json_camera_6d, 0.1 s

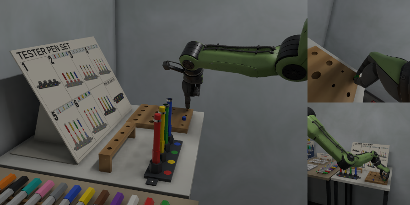R 124 4 1002, -1 94 35, 23 -34 91, 2, tips 15 34 124, 16 59 126, 6 44 64, -10 42 57. Camera 1208, 3 -95 -31
{"arm": {"position": [0.124, 0.004, 1.002], "rotation": [-0.974, -0.093, 0.207, 0.226, -0.340, 0.913], "gripper": 0.002, "thumb": [0.015, 0.034, 0.124], "index": [0.016, 0.059, 0.126], "middle": [0.006, 0.044, 0.064], "ring": [-0.010, 0.042, 0.057]}}

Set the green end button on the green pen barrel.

{"arm": {"position": [0.122, -0.022, 0.987], "rotation": [-0.953, -0.118, 0.279, 0.302, -0.331, 0.894], "gripper": 0.000, "thumb": [0.016, 0.041, 0.122], "index": [0.016, 0.052, 0.124], "middle": [0.006, 0.044, 0.064], "ring": [-0.010, 0.041, 0.058]}}
